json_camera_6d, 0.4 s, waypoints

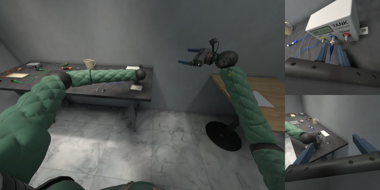R 272 -251 603, -69 -37 62, 64 -71 29, 110. L -95 -187 928, -38 -14 91, 74 54 39, 28. Camera 528, 0 -74 -67
{"right": {"position": [0.272, -0.251, 0.603], "rotation": [-0.334, -0.594, -0.732, 0.640, -0.713, 0.288], "gripper": 0.110}, "left": {"position": [-0.095, -0.187, 0.928], "rotation": [0.553, -0.827, 0.102, 0.742, 0.545, 0.391], "gripper": 0.028}}

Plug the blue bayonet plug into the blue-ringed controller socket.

{"right": {"position": [0.272, -0.250, 0.604], "rotation": [-0.335, -0.595, -0.731, 0.639, -0.713, 0.288], "gripper": 0.110}, "left": {"position": [-0.088, -0.187, 0.897], "rotation": [0.510, -0.851, 0.126, 0.781, 0.519, 0.348], "gripper": 0.040}}
